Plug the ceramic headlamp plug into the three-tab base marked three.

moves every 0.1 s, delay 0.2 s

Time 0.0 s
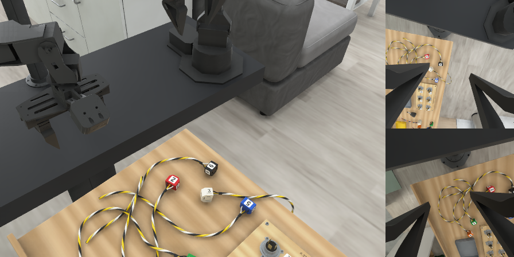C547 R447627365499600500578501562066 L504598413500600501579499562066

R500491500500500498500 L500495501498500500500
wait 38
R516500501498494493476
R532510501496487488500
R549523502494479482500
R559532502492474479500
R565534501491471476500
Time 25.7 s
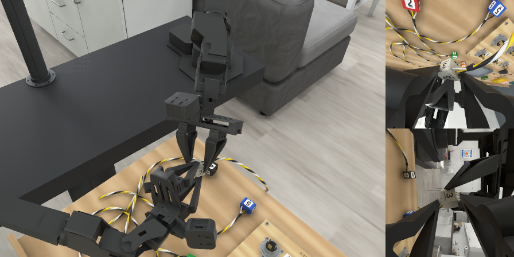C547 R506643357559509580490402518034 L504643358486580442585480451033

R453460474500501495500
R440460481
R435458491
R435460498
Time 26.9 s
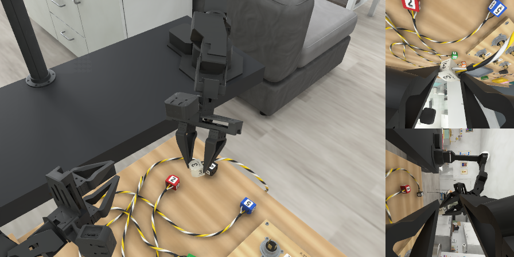C547 R467632349560508580490402517034 L504643358486580442585480451033

L501490494
R498482500 L509491490499497502500
L520492485500494503500
L533493478501490505500
L543494473501487506500
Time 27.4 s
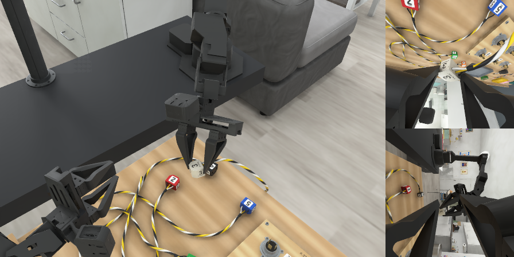C547 R467632349560508580491402517034 L505643357486581442585480452033

L547496470502486506500
L547499469502486506500
L545503470502486506500
L544506470502486506500
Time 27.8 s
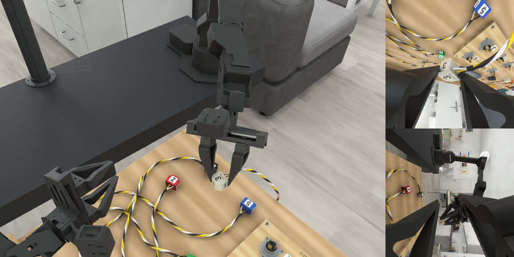C547 R467632349560508580491402517034 L517645349489582444592487463033

L544511470502486506500
L544517470502487506500
L543524470501487505500
R498482500 L539526473501488505500
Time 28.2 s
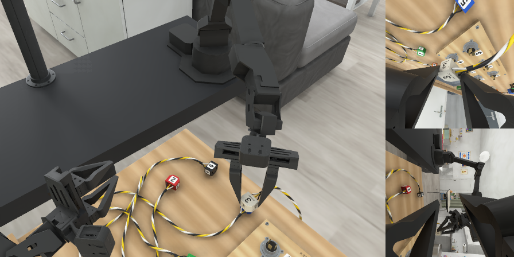C547 R467632349560508580491402517034 L531650340492585447597495477033

L528517480499492503500
L515504486
L506493491
hold
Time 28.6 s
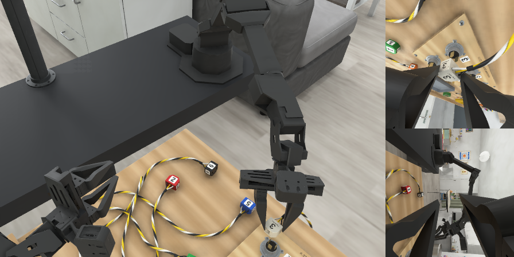C547 R467632349560508580491402517034 L542661334494586450599501489033

hold
hold
hold
hold
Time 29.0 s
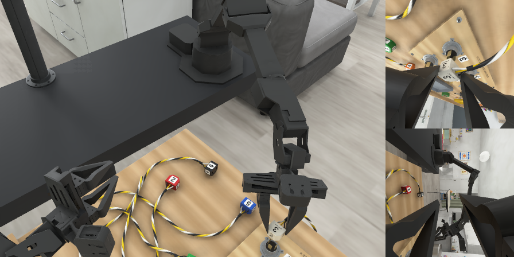C547 R467632349560508580491402517034 L543661333494586449599501489033

hold
hold
hold
hold
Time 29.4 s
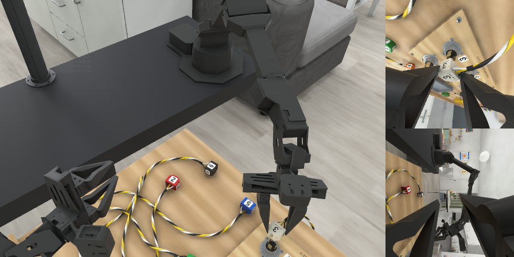C547 R467632349560508580491402517034 L543661333494586449599501489033

hold
hold
hold
hold
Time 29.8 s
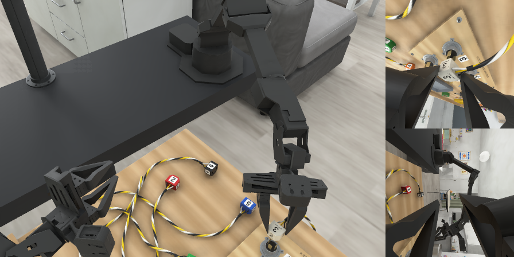C547 R467632349560508580491402517034 L543661333494586449599501489033

hold
hold
hold
hold
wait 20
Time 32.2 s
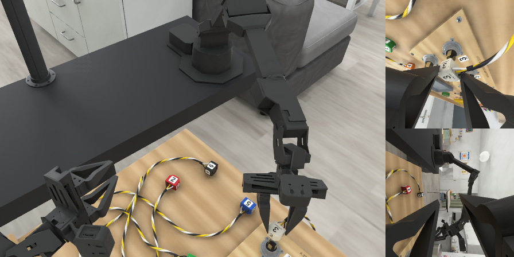C547 R466632349560508580490402517034 L543661333494586449599501489033

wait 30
L499494494498500500500
L498498492500500501500
L498500491
L498498492500501502500
L498495492498501501500
L499493492
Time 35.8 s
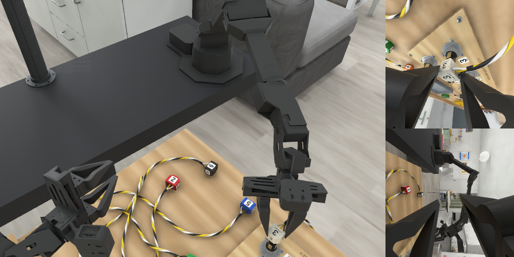C547 R466632349560508580490402517034 L543664332493587451599502490033

L500492493
hold
hold
hold
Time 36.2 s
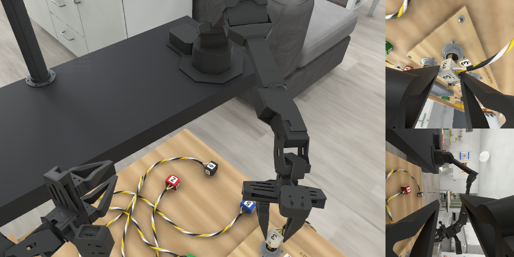C547 R466632349560508580490402517034 L543666331492587451599503489033

hold
hold
hold
hold
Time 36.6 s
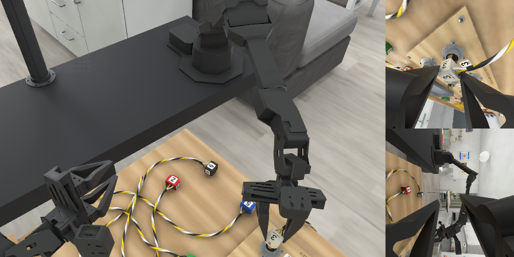C547 R466632349560508580490402517034 L543666331492587452599503489033

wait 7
L501489495497500499500
L502491495
L502492495
L501495495
L501499496498500499500
L500505498500500499500
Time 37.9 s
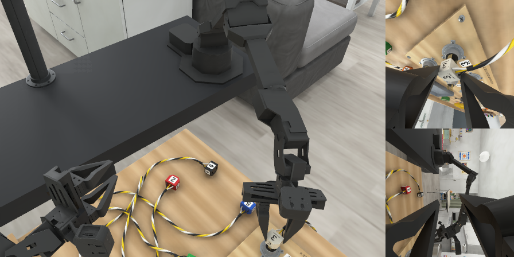C547 R466632349560508580490402517034 L543666331492587451599503489033

L500515502503501500500
L499525506505501500500
L499527507506501501500
hold
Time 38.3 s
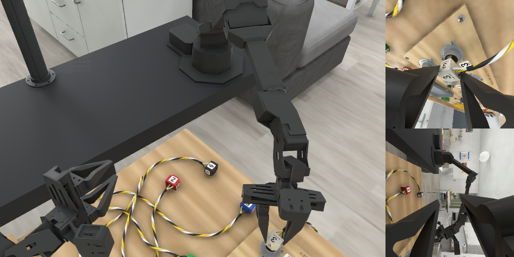C547 R466632349560508580490402517034 L543667331493587451599503489033

hold
L498527507
L499520506504501500500
hold
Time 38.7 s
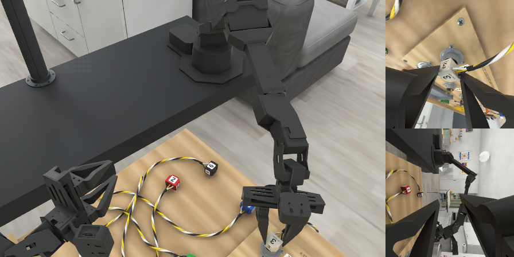C547 R466632349560508580490402517034 L543669331492588452599503489033

hold
hold
hold
hold
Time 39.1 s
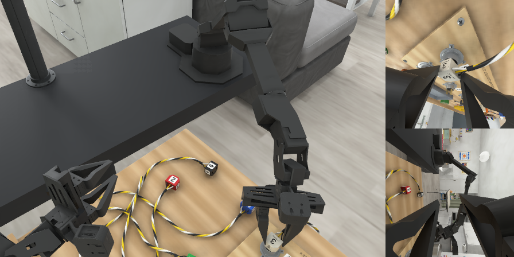C547 R466632349560508580490402517034 L543669331492588452599503489033

hold
hold
hold
L500497501500501499504
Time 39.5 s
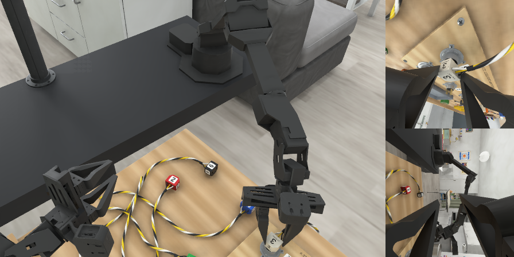C547 R466632349560508580490402517034 L543669331492588452599503489033

L501477497496500499510
L502473496495500498509
L501467494
L500456493493500498500
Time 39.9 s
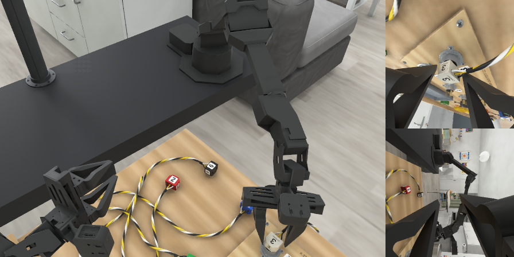C547 R466632349560508580490402517034 L543670331492588453599503489043

L498445493491500497500
L497442492
L496446493491500497500
hold
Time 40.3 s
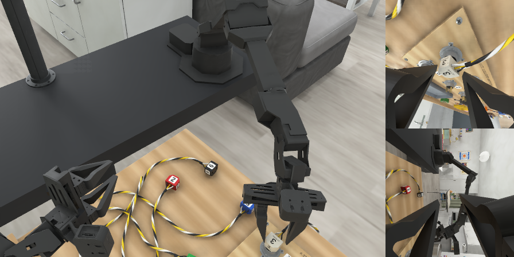C547 R466632349560508580490402517034 L543666331493587452599502489043

L498465495
L499469495494500498472
hold
hold
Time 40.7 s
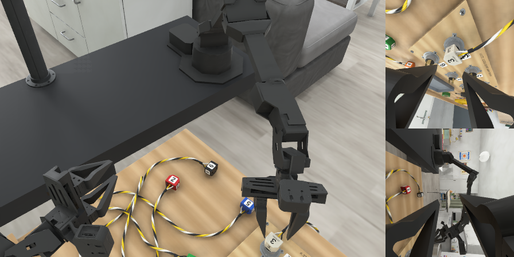C547 R466631349560508580490402517034 L542661330494586450599500489043

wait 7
L499474495
L498489495496500500500
L497506495499501501500
L497522501503501502500
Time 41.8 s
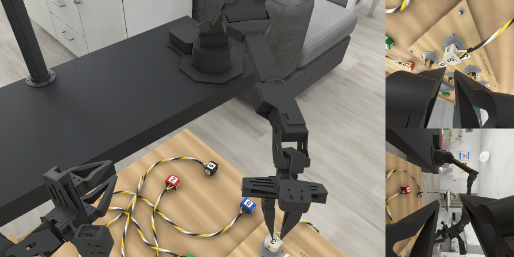C547 R466631349560508580490402517034 L543661330495586449599500489015

L497536507507501502500
L497539510508500502500
L495552516511501502500
L493569522515501502500
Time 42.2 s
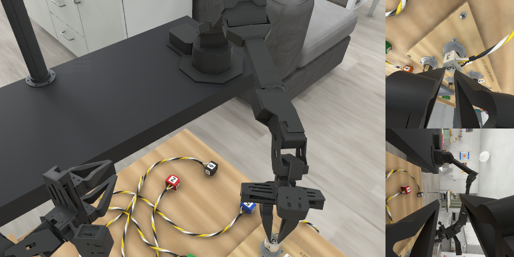C547 R466631349560508580490402517034 L542665330493587451599501489015

L490582527518502503500
L489585528519502503500
L489579526518502502500
R501490500500500497500 L501485496497500499500
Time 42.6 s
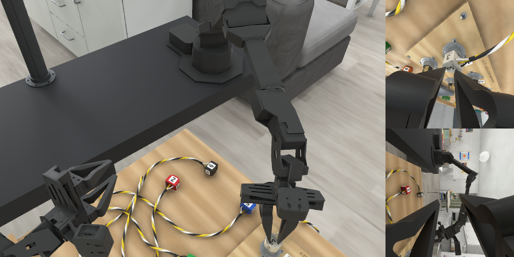C547 R466631349560508580490402517034 L542667330493587451599501489015

hold
hold
hold
hold
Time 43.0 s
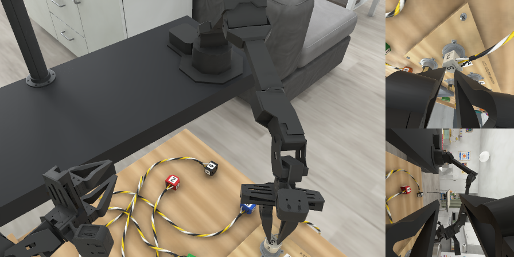C547 R466631349560508580490402517034 L542667330493587451599501489015

hold
hold
hold
hold
hold
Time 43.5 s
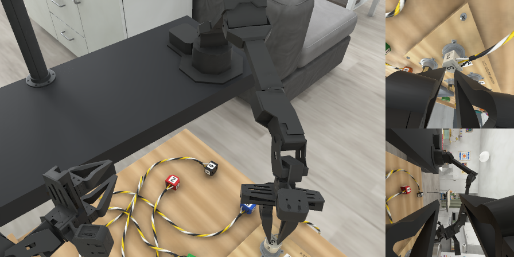C547 R466631349560508580490402517034 L542667330493587451599501489015

L501485497497500500530
hold
hold
hold
L502486497497500499500
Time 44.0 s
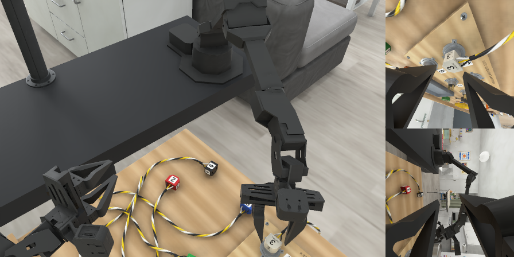C547 R466631349560508580490402517034 L542667330493587451599502489045

L503492497
L504499496498499498500
L505503497499499498500
L504505498500499499500
L502501498
hold
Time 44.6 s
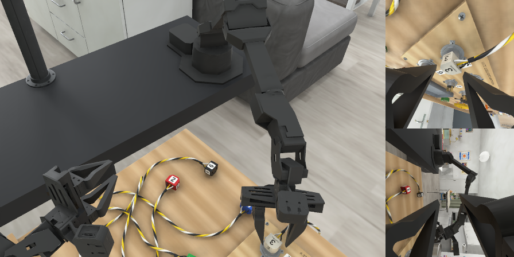C547 R466631349560508580490402517034 L543669330494587451599501489045

hold
L502492497498500499485
hold
hold
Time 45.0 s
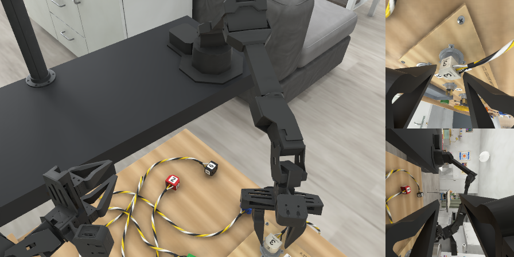C547 R466631349560508580490402517034 L543670330494588452599501489045

L502492497498500500493
L502487496497500499500
L502473495495500499504
L502463493493500499500
L502459492492500499500
L502457492
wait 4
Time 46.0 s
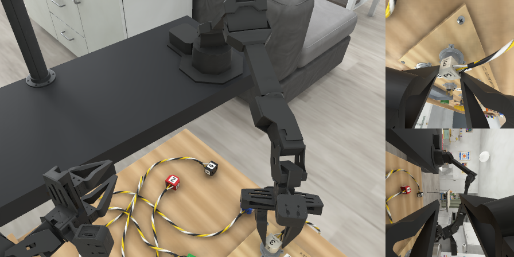C547 R466631349560508580490402517034 L543670330494588452599501489034

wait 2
L502458492
L502468493493500499500
L502477494495500499515
L502479495
hold
L502480495496500499500
L501477497496500499518
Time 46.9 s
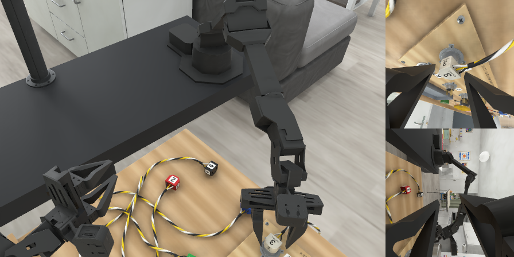C547 R466631349560508580490402517034 L543670330494587452599500489049

L500463506
L499448518
L497435529
L497433534
